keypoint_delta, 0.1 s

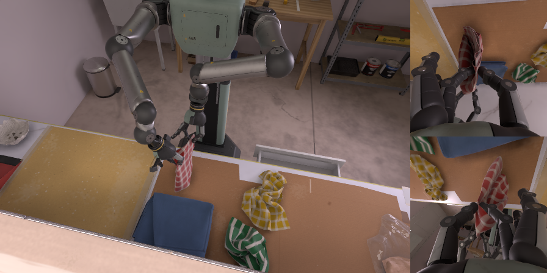R -110 906 560, 40 92 8, -87 35 34, 0, tips 0 -9 146, 23 77 145, 0 8 148, -23 77 146. L -51 905 677, -14 93 -35, 94 1 -34, 0, tips 0 6 144, 23 -77 145, 0 -11 147, -23 -84 143. Base. Camera 1979, 0 79 61, 100 -1 0

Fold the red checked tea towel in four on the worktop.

R498486505500500497501500498t500527484i500500501m500460473r500501500 L501484502500500501500500501t500478487i500500500m500538476r500495497 B500500500
